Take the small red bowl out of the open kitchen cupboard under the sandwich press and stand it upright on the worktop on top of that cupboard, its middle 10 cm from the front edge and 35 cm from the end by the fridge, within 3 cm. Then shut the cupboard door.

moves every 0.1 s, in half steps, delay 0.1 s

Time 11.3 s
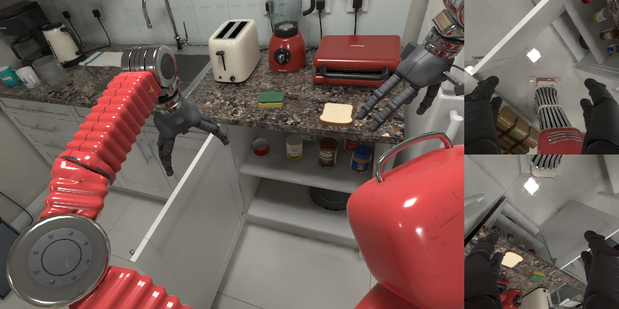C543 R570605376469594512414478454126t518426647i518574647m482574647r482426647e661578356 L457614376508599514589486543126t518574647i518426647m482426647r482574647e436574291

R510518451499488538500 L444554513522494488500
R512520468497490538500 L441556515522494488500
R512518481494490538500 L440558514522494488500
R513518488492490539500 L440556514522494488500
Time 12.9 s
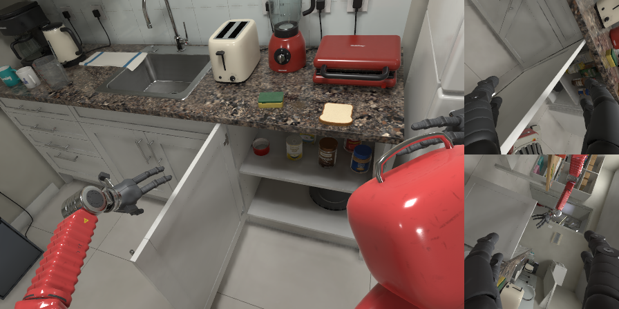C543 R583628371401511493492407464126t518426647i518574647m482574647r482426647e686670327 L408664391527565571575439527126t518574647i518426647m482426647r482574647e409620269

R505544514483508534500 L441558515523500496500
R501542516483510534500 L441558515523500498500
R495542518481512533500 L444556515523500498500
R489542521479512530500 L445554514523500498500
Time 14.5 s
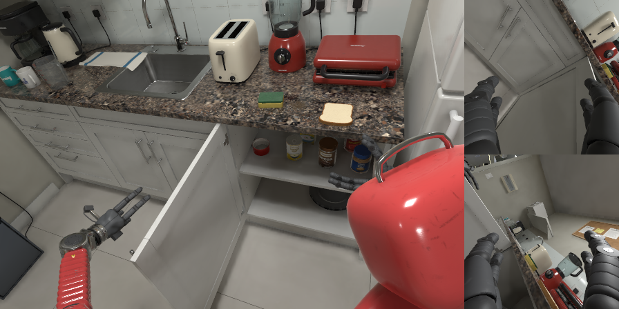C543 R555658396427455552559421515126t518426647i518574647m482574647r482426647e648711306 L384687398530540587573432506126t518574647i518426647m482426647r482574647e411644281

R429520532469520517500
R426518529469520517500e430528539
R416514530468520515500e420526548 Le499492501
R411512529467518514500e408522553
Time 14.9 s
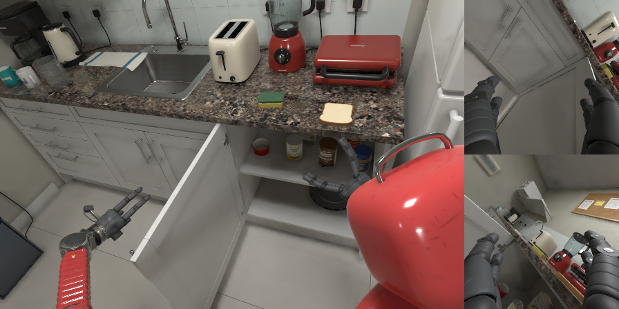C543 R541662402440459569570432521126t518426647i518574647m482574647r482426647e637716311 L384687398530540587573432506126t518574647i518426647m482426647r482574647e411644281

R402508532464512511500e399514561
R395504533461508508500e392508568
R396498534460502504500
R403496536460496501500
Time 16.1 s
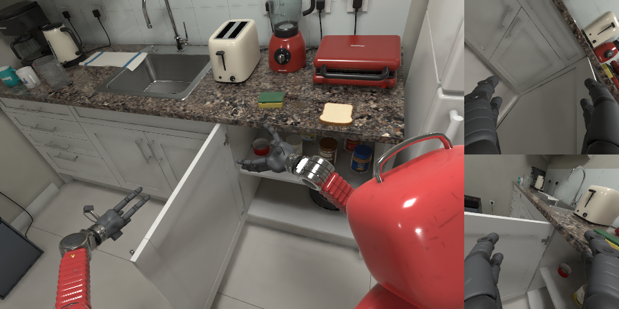C543 R493662426433518572565469569126t518426647i518574647m482574647r482426647e589705355 L384687398530540587573432506126t518574647i518426647m482426647r482574647e411643281

R470476538467476503500
R470476535469476504500
R470480538470478506500
R470488535473480508500
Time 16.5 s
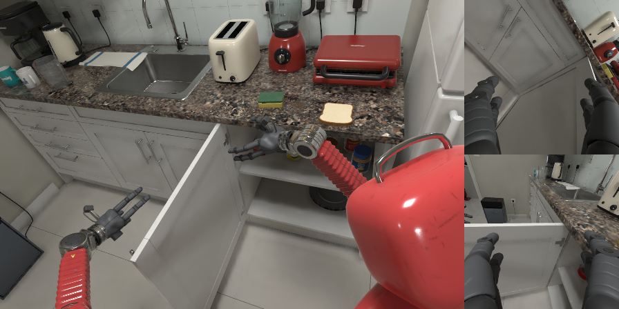C543 R485658435421533551551490585126t518426647i518574647m482574647r482426647e583691370 L384687398530540587573432506126t518574647i518426647m482426647r482574647e411643281

R477492526480486507500
hold
hold
hold
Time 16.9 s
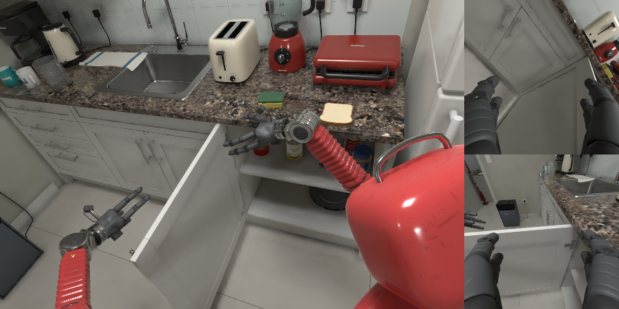C543 R481657438417535543546500589126t518426647i518574647m482574647r482426647e581687373 L384687398530540587573432506126t518574647i518426647m482426647r482574647e411644281

hold
R501496499
R502494496 L501494499
L501492499
hold
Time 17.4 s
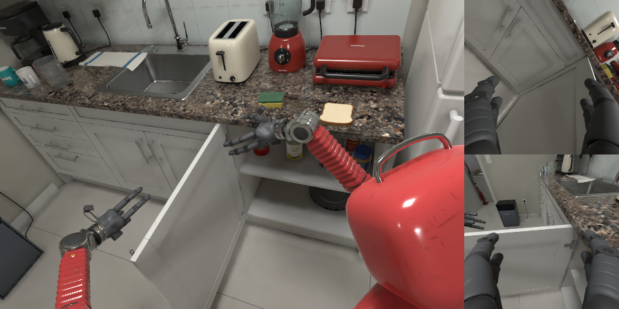C543 R482657438417535543546500589126t518426647i518574647m482574647r482426647e581687373 L384687398531540587573431506126t518574647i518426647m482426647r482574647e411643281

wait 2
R500500500 L500500497
R500508500e499510499 L500508497e500518497
R501518499e493524498 L501520499e499534496
R501528499e490538498 L501532499e496546496
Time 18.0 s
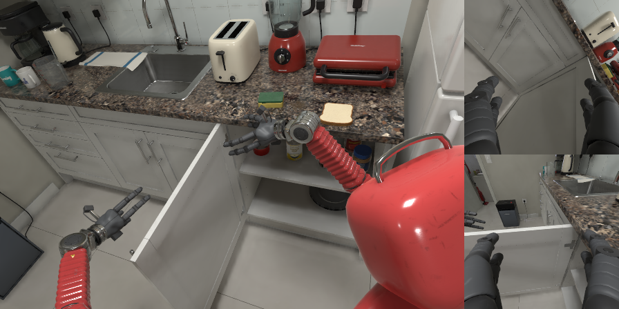C543 R482658438417535543546500589126t518426647i518574647m482574647r482426647e581690373 L384688398530540587573432506126t518574647i518426647m482426647r482574647e411647280

R500536500e487548498 L500536500e495554494
R500544500500500500500e487554498 L500542500500500500500e495558494
R500552500e489560497 L501552499e494564497
R500550500e489558497 L501552499e494562497
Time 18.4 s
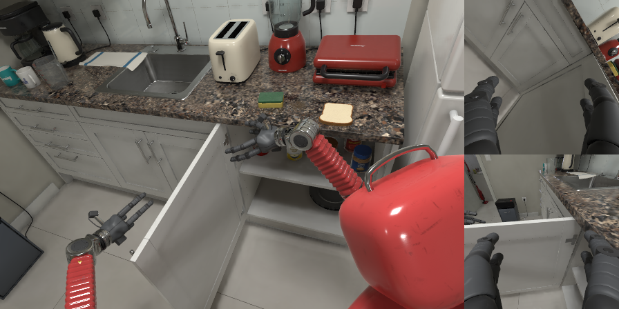C543 R481666438417535543546500589126t518426647i518574647m482574647r482426647e579697372 L384696398530540586573432506126t518574647i518426647m482426647r482574647e410655280

R500548497e490556498 L500548497500500500500e494558497
R500542497500500500500e492554500 L499542499e494552497
R501542499e491552502 L501542499e494552497
R503538500e490550504 L501538499500500500500e493548495
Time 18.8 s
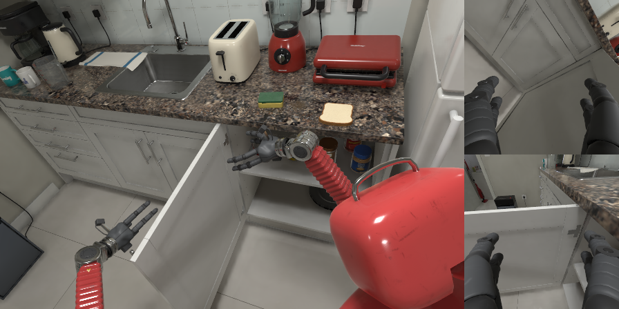C543 R481678438417535543546500589126t518426647i518574647m482574647r482426647e577712372 L384709398530540586573432506126t518574647i518426647m482426647r482574647e409670279

R501540499e491552502 L501538499e493550495
R500536497e491550505 L501538499e493548495
R499540499e490552504 L501542499e494550497
R500540500e490552504 L500538500e494550497
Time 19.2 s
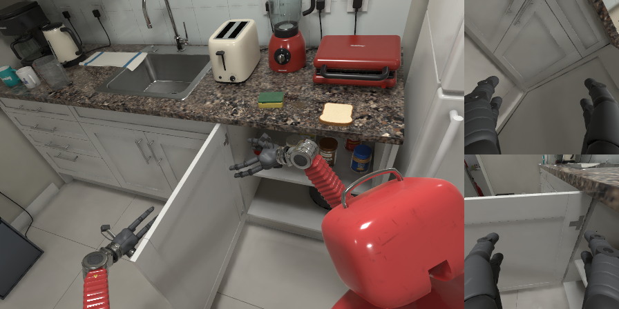C543 R481687438417535543546500589126t518426647i518574647m482574647r482426647e575723372 L384718398530541586573431507126t518574647i518426647m482426647r482574647e407680277

R501544499e491554502 L501542499e494552497
R501538499500500500500e491550505 L499538499500500500500e494548497
R501534499e490548507 L500536497e494548497
R500538500e490550504 L501538499e494548497
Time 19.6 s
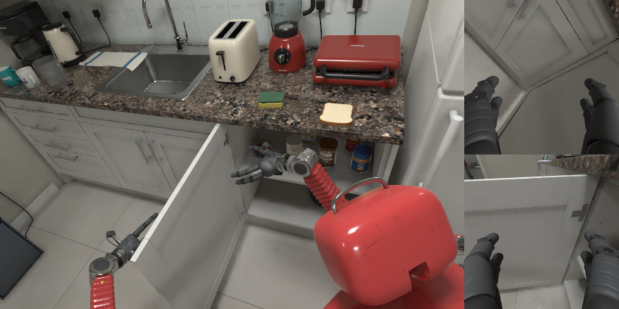C543 R481695438417535543546500589126t518426647i518574647m482574647r482426647e574731373 L384726398530541586573432507126t518574647i518426647m482426647r482574647e406687277

R501542499e490552504 L501540499e494548497
R500540497e490552504 L500540500e494548497
R500538497e490550504 L501538499e494548497
R500538497e490550504 L501538499e494548497
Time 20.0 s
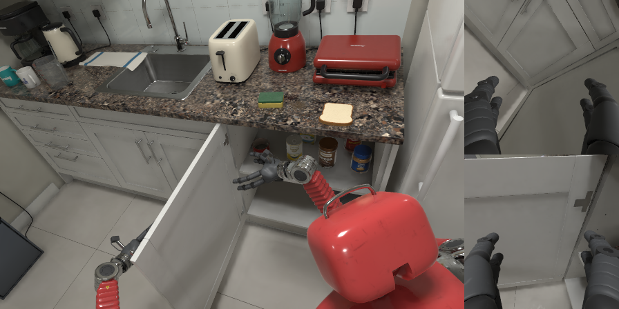C543 R481705438417535543546500589126t518426647i518574647m482574647r482426647e571744374 L384736398530541586573431507126t518574647i518426647m482426647r482574647e405700276

R501538499e488550505 L500536497e494548497
R501538499e487550504 L499538499e494548497
R500538497e487552504 L501540499e494550497
R499538499e487552504 L500538500e494550497
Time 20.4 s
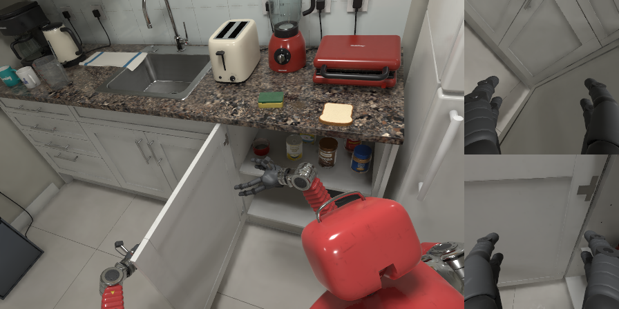C543 R482714438417536543546500589126t518426647i518574647m482574647r482426647e569755374 L384744398530541586573432507126t518574647i518426647m482426647r482574647e403710275

R501536499e487552504 L501534499e494550497
R501534499e486550502 L501534499e496548496
R501528499e484546503 L501530499e496546496
R500520497e481542506 L500520500503500500500e496542496
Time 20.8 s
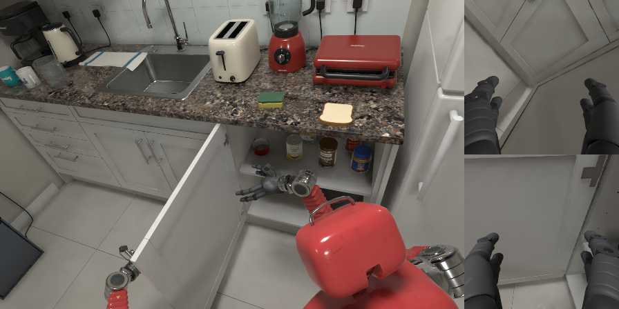C543 R482721438417535543546500589126t518426647i518574647m482574647r482426647e567763375 L384752398530541586573432507126t518574647i518426647m482426647r482574647e403717274

R500512497501500501500e484530503 L500510500e497532497
R500500497e489514499 Le500520497
Re496502496 L501494499
R501496499
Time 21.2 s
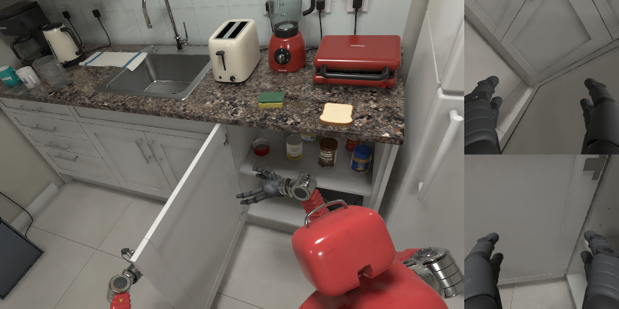C543 R481724438417535543546500589126t518426647i518574647m482574647r482426647e563769376 L384755398530540587573432506126t518574647i518426647m482426647r482574647e402723273

L500502500500500500500
hold
hold
R506502519500504497500t500504500i500496500m500496500r500504500
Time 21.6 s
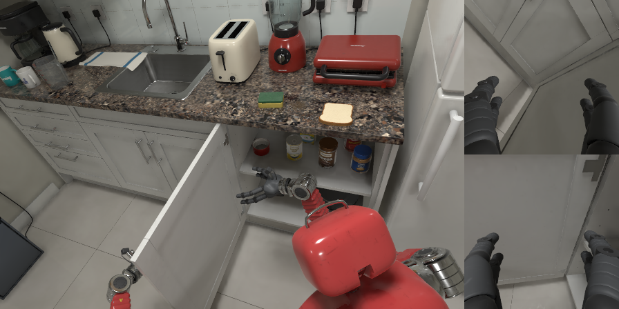C543 R482724438417534543546500589126t518426647i518574647m482574647r482426647e563769375 L384754398530540587573432506126t518574647i518426647m482426647r482574647e402724273

R513508553497512494500t500505500i500495500m500495500r500505500
R520512585495520491500t500505500
R523514600495526491500t500504500i500496500m500496500r500504500
R524516605495526491500t500503500i500496500m500496500r500504500
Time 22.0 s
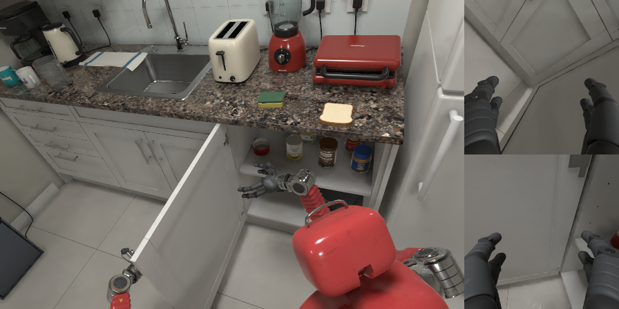C543 R484726450423539550554500584121t518432647i518569647m482569647r482431647e563765381 L384755398530540587573432506126t518574647i518426647m482426647r482574647e402724273

R525516609492528491500i500499500m500499500r500501500
R526516606492528491500t500507502i500487503m500487503r500513503
R526514606493526493500t500499500i500499500m500499500r500501500
R525514609495526494500t500503501i500495501m500495501r500505501
